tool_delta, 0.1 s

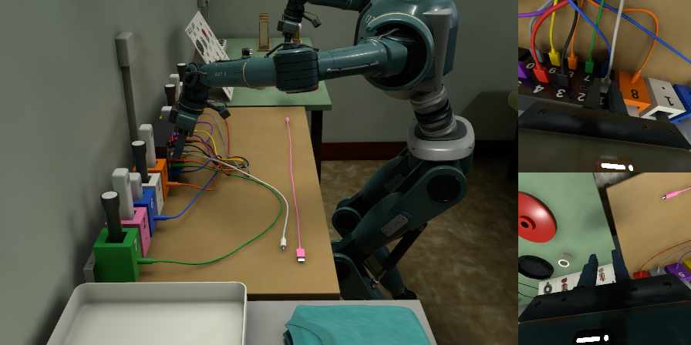R 80 457 1907, -22 98 3, -11 0 -99, 26. L -217 551 1274, -33 94 1, -1 1 -100, 16. Base. Camera 638, -1 43 90, 100 2 0

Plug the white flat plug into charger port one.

R499500501500500500500 L493500504500498500484 B500500500
